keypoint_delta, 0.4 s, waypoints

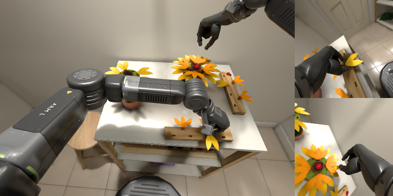R 225 310 509, 0 100 0, -58 0 82, 7, tips 15 31 124, 16 62 126, 7 44 74, -10 40 66, -21 39 59. L 237 503 216, 0 100 -8, -100 0 3, 2, tips 15 -35 125, 16 -60 125, 7 -44 72, -10 -41 64, -21 -39 58. Base. Head 5 49. Camera 1359, 0 79 61, 100 1 0

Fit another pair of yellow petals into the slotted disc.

R500500500503500496497500504t500500500i499500500m500500500r500500499l500500500 L450442534515500492503499507t500498500i500502500m500500500r500500500l500500501 B500500500
